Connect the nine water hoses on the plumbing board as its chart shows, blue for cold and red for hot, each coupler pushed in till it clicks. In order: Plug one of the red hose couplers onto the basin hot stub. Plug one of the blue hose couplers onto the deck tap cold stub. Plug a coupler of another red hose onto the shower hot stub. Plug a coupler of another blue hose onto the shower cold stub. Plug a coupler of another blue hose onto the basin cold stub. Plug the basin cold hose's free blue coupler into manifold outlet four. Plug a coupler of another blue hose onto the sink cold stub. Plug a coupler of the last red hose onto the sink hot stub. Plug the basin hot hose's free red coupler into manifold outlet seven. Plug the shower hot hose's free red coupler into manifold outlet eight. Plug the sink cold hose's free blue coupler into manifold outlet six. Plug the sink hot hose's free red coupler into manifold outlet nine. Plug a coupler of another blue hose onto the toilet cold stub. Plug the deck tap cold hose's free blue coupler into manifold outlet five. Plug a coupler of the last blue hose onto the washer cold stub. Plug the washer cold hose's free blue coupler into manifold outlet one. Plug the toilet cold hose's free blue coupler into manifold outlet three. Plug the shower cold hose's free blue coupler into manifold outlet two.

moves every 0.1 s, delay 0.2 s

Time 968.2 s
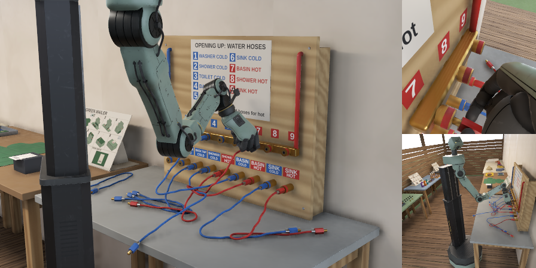C511 R540606718508589545569528433004t522537629i524568632m508554575r486552567e478580638

R503495503495499505500
R503496503
hold
R502496502
hold
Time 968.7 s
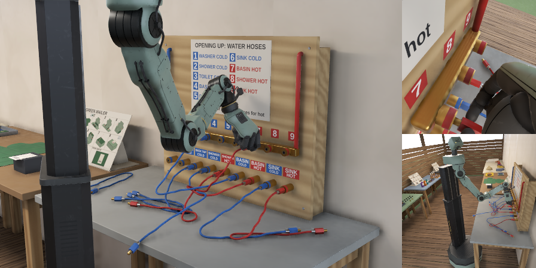C511 R540605719502592539568528432004t522537629i524568632m508554575r486552567e481576642

hold
R502496503
R504495505
R506495508500499499500i506474479
R507495510
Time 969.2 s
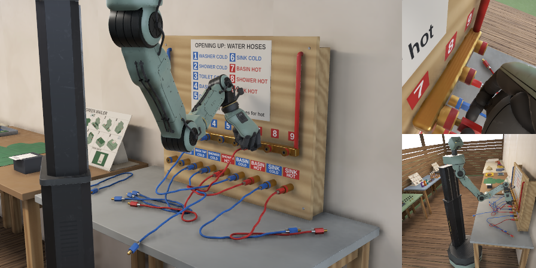C511 R541605719501592539568528432004t522537629i524568632m508554575r486552567e481576643

R507494512
R507495512t505523487i506475482
R506495511
hold
hold
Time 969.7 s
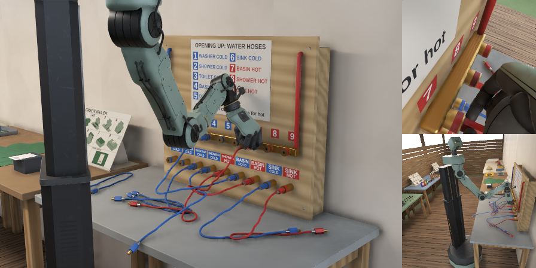C511 R542605721501593538568527432004t519539628i524569633m508554575r486552567e482574645

R502498505t505517491i505480486
R501500502t502506497i502492496
R501500501501500500500t500499500i500501500
hold
R500501501t500499500
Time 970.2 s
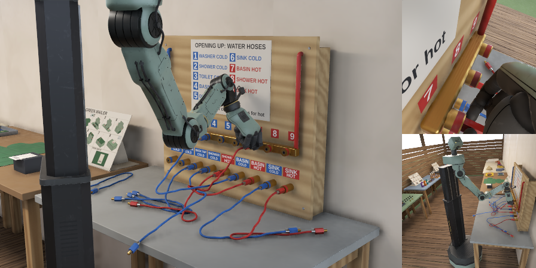C511 R542605721502592539569527433004t519538629i524569633m508554575r486552567e482575644

Rt500499500i500501500
R500501500t500496500i500503500
R500499499t501493500i499508498m500499504r500499504
R497489492500499500500t502491500i498513497m500498508r500498506
R492479484500498499500t503491501i499511498m500499510r500499506
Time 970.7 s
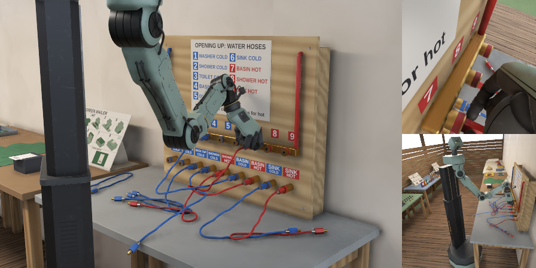C511 R543605721502592539569528433011t519534628i524574633m508554576r486551568e482575644

R481479477501492498500t501491501i499509499m500499508r500499507
R471485473502486496500t499491507i499508500m500500506r500499506
R460495475501482496500t498491512i498509506r500499505
R449505481499480497500t498490515i498506509m500501502
R443513488499477497500t500491513i498509515
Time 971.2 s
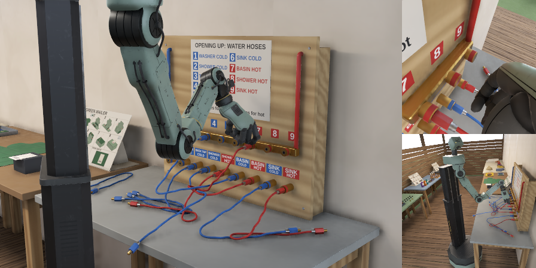C511 R530596709499591542581525448033t520519636i521590632m508552588r487549578e474584631

R442518493500475496500t502494507i500504512r500500501
R443520497501473496500t501498502i500502507
R443520498502471496500t502500500i500503503
R443521501503470497500t501500501
R443522504504470497500t501500501
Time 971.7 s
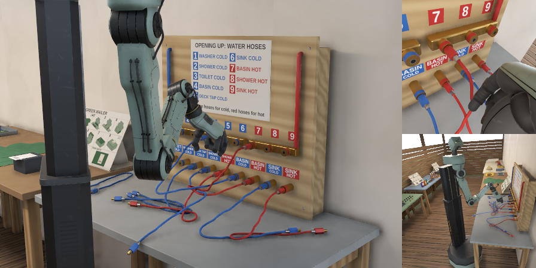C511 R499605705487592538598517492047t521510648i520599649m508553589r486549580e460592609

R444523508505470497500t498501500
R445523512505470498500
R447524516505470499500
R448526520506470500500
R451527525506471500500
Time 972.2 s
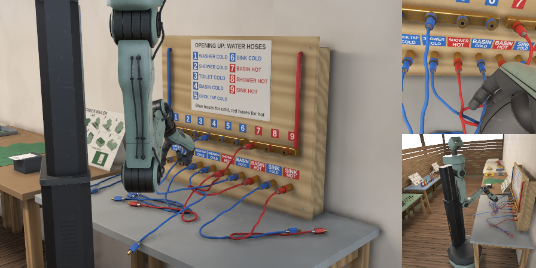C511 R468618710472590533588510547047t520511649i520602650m508553589r486549580e456594592

R454527530506472501500
R457528534506474501500
R460530536506476501500
R464534534505478502500
R470539529504481502500
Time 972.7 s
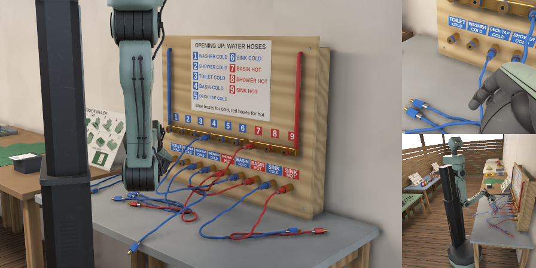C511 R442633726458588523553503585047t520511649i520602650m508553589r486549580e456594599

R484540516504488502500
R501539500503494501500
R513529487
R519515481501500501500
R517505484
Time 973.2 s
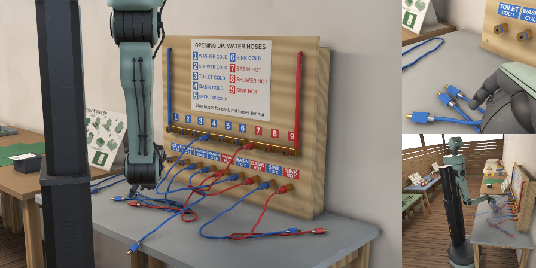C511 R436653731452586517534500594047t520511649i520602650m508553589r486549580e456593606

hold
hold
hold
hold
R499501499i500499499
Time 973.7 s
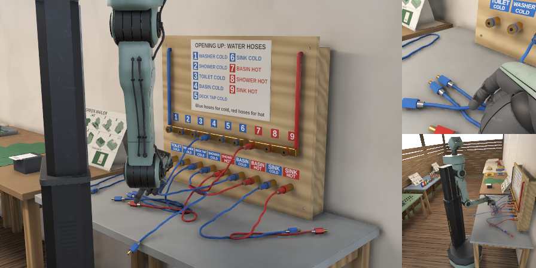C511 R440654727452586518535500594047t520511649i520602650m508553589r486549580e457593602

R495505501500501500500t500502497i500496494
R491510503500502499500t501506489i501493488
R487514505500502499500t502510482i502491484
R485517505499503499500t502509484i502491487
R486517504500503499500t501508490i501491493
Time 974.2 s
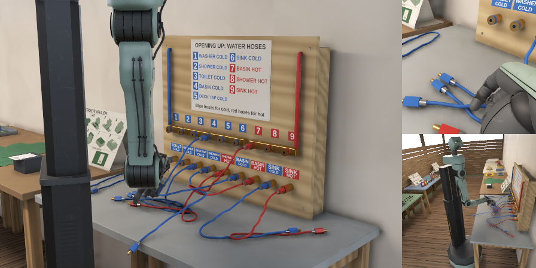C511 R436658728453586519537500593035t521518638i521593637m508553589r486549580e456593603

R488515504500502500500t500505497i500497498
R492513502500502500500t500503499i500497500
R496509501t500501500i500497500
R499505500
R499504499t500502500i500499500
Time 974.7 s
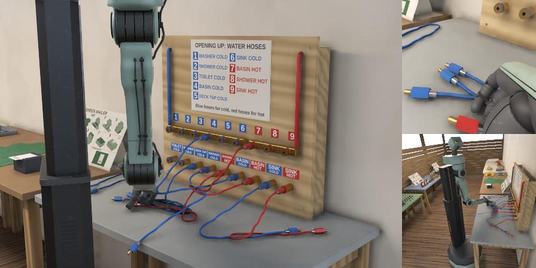C511 R431666730454587521540499591023t522527629i522585631m508553589r486549580e455593607

Rt501504499i501496498m500500499r500500499
Rt500501500i500498500m500500501r500499500
Rt500501500i500498500m500500501r500499500
Rt501506499i501493499m500500498r500500498
Rt500501500i500499500m499500500r500501500
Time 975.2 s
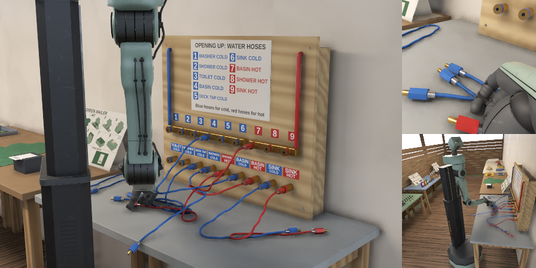C511 R431666730455587521541499591020t522529628i523584630m508553590r487548579e455593607

Rt500502499i500497499m500500499
Rt499497501i499503501m500500501r500500502
Rm500500501
Rt500498501
Ri499502501r500500501
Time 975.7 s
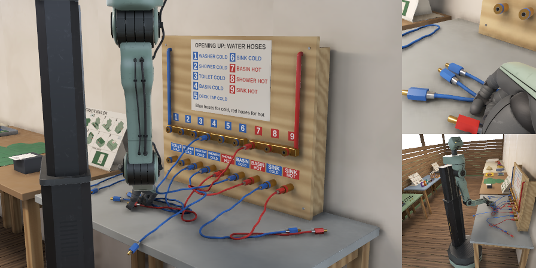C511 R431666730455587521540499591018t522530628i523582630m508553589r487548580e455593607

hold
Rt500503500i500498501
Rt500505500i501496500
Ri501495500r500500499
Rt500503500i501495500
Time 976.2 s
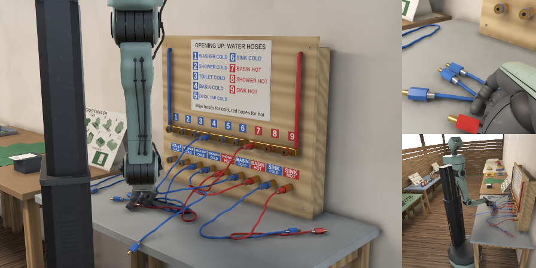C511 R431666730455587521540499591016t522532629i523582631m508553590r487548580e455593607

Ri500495500
Rt500501500i500495500
Rt500502500i500495500r500500501
Rt500503500i501495500
Rt500498500i501495500
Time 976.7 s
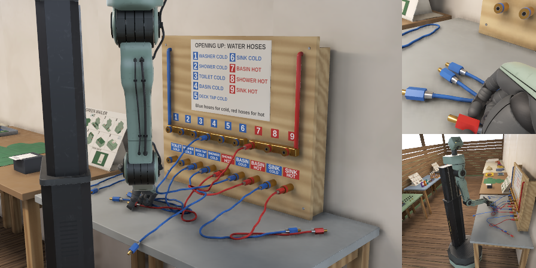C511 R431666730455587521540499591009t522536629i524574631m508553589r487548579e455593607

Rt500501499i500497499
Rt501512495i502488494m500500497r500500497
Rt502522490i503481488m500500496
Rt503525487i505478486r500500496
Rm500500496r500500496
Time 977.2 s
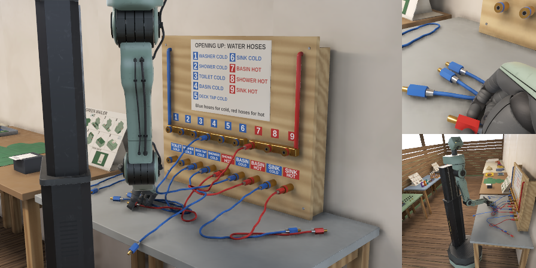C511 R431666730455587520540500591005t523537628i526570630m508553587r487548578e455593607

Rm500500496
Rt503524487m500500496r500500497
Rt503525487m500500496r500501497
R500496499
R500483496500501500500i505478487m500500497r500501497
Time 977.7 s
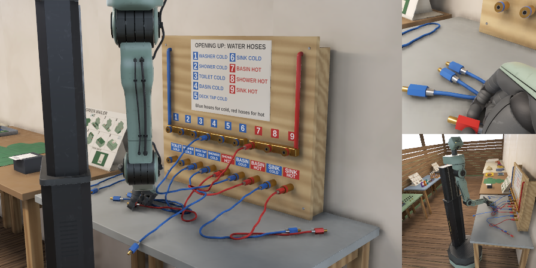C511 R431666730454587520540500591004t522538628i524570629m508553581r486549572e455593607

R499470490499503500500m500500497r500501497
R499464478498507501500
R499464468498510501500m500501498r500501498
R500468457497513501500
R503471451495516502500
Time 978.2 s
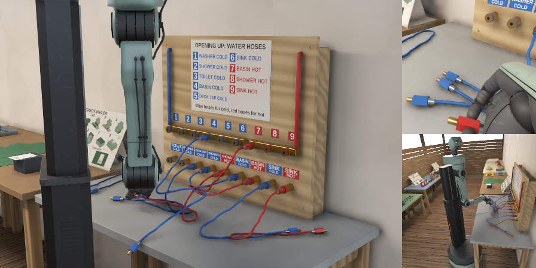C511 R431651721456587523549502587004t521538629i524569630m508553577r486551568e455594595

R510473448492519501500
R516474448489521500500
R522475452487522499500
R527477458485523498500
R532477461485524498500
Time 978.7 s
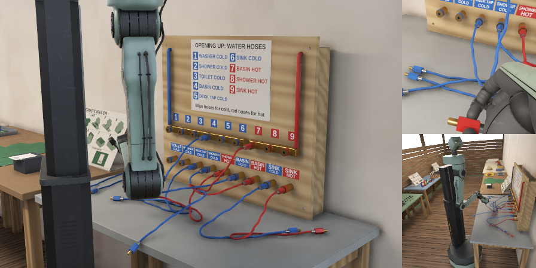C511 R438636694465590525577513562004t520538629i524569630m508554576r486551568e460593575

R537476461486525498500
R542476462487526500500
R546476466490526501500
R547477472494524502500
R547480478497522503500
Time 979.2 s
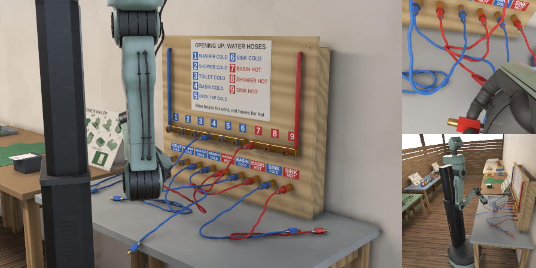C511 R460623674475595519596522516004t519538629i524569630m508554576r486551568e459593574

R548482484500521503500
R550483491505519502500
R552485497509518500500
R555487504513519498500
R557488511514520497500
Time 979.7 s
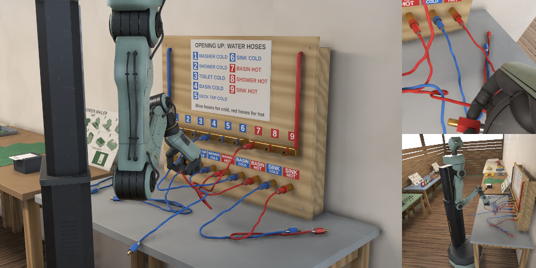C511 R487613667478591534594529482004t519538629i524569630m508554576r486551568e453593575

R558490518512521497500
R557493524509521498500
R555494528506520499500
R554495531503519500500
R553496533502518501500
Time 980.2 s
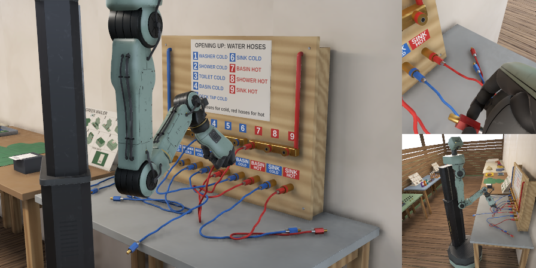C511 R518608679497582557583534455003t521539628i524570631m508554576r486551568e457594591

R550497534502517502500
R545498532501515502500
R539499529501512501500
R532500525501508500500
R524500520
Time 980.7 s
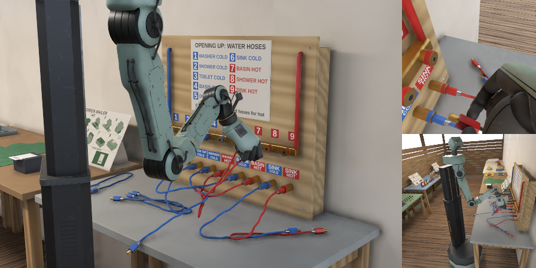C511 R543607696510581558565539435003t521539628i524570631m508554576r486551568e473589616

R513500511
R504499504t505523488i505477484r500501500
hold
R500499500t504519490i504481487m500501499r500501499
Rt503515493i503484490m500501497r500501498
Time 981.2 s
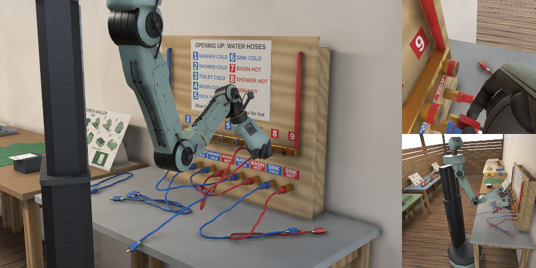C511 R550607702512580558563539433003t522539628i525570631m508554576r486552568e477587622

Rt502510496i502488493
Rm501500500
Rr500500501
hold
R501500501
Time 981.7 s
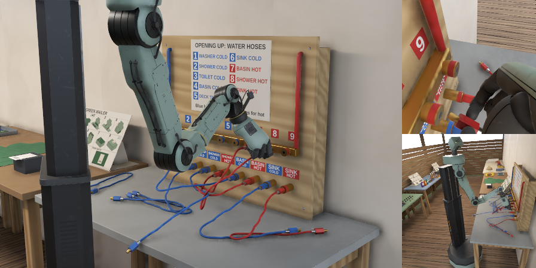C511 R550607702512580558563539433004t522539629i525570631m509555574r486553566e477587622

R503503505
R504504507
R503502506
R503500503t502512495i502487492m499499501r500499500
R503499502499500501500t502514494i503484490
R503498501497499502500t502517492i503482488
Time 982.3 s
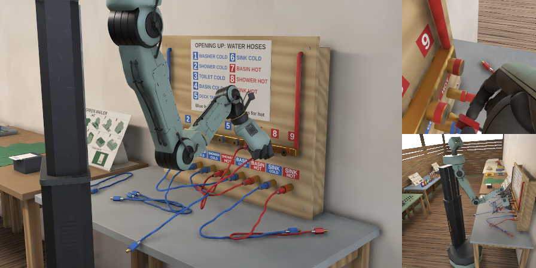C511 R551608705512580558563539433004t522539629i525570631m509555575r486553567e478586624

R502497501495497505500t503520491i505480487
R502496500493495508500t503522489i505478485
R503496500491495508500t503523488i505477483
R503496500492496507500
R502497501
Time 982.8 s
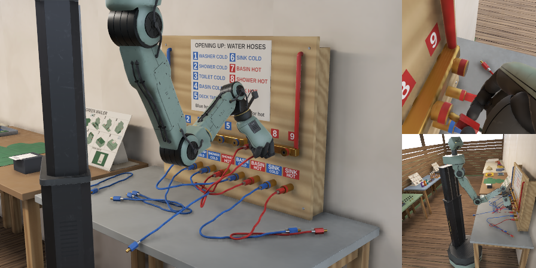C511 R552607705502586551563539433003t522539629i524570631m508554576r486552567e484582630

R502498502498499501500
R503497502
R503496503
R503497503
hold
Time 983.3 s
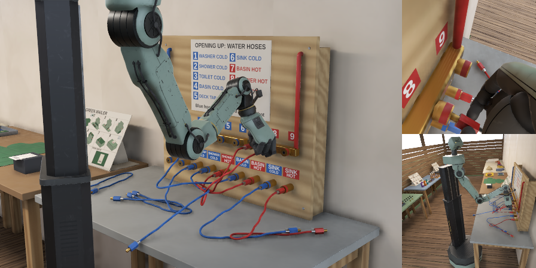C511 R552606705497589546563537432003t522539629i524570631m508554576r486552567e486580633

hold
R503497502500498499500
R504496501
R505495501500497500500
hold
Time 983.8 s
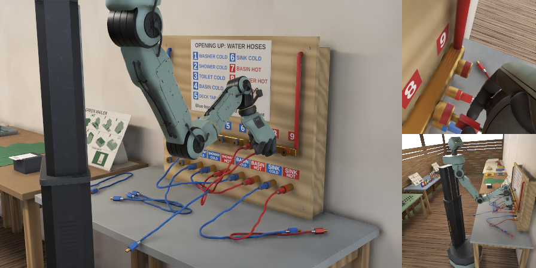C511 R552606705497589545564537433003t522539629i524570631m508554576r486552567e486580633

R504495502501499499500
hold
hold
hold
R505496504500499499500
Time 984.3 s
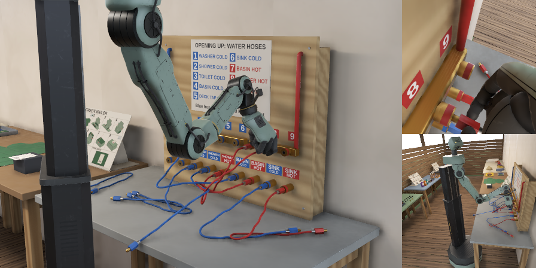C511 R553605705495589545566537434003t522539629i524570631m508554576r486552567e487580633

R506495506
R506495507500499500500
R507494509t503522489i506476482
R508494511
R508495512t505523486i505477484
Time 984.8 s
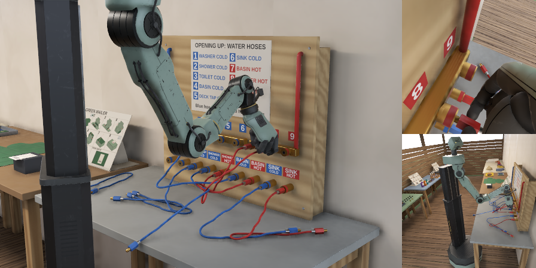C511 R554605706494589545566537434003t520540629i524570632m508554576r486552567e488578634

R507495511
R506495510
R504495508501499499500
hold
R503496507t505517491i504481488
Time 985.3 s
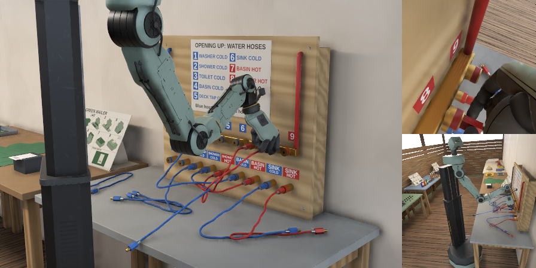C511 R555605707494589545566537434002t518541628i524571632m508554576r486552567e489577635

R502498504t502506498i501493497
R501500501t500499500i501500500
R501500501
Rt500499500i500501500
R500501500t500498500
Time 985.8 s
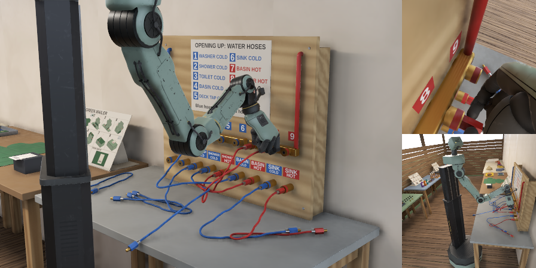C511 R555605707495589546566537435004t518540628i524573633m508554576r486552567e488578635

R500501498t500496500i499503500
Rt501491502i499508499m500499504r500499504
R499498498t503490501i499510498m500499507r500497507
R498488491t503492501m500501508r500497509
R496479483500497500500t503498499m500500507r500498507
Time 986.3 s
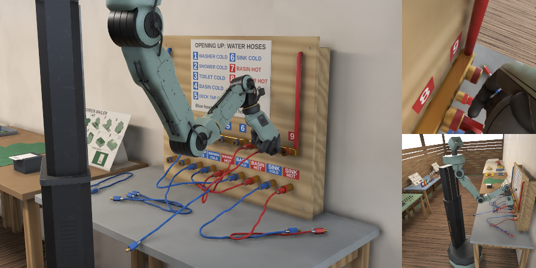C511 R555605707495589545567537435015t519532629i523580631m508553579r486550571e488578634

R491478476497485499500m500500506r500500505
R487484473494474498500m500499505r500500503
R490496473492469499500
R496507475489468500500i500499500r500500501
R502514478488468501500
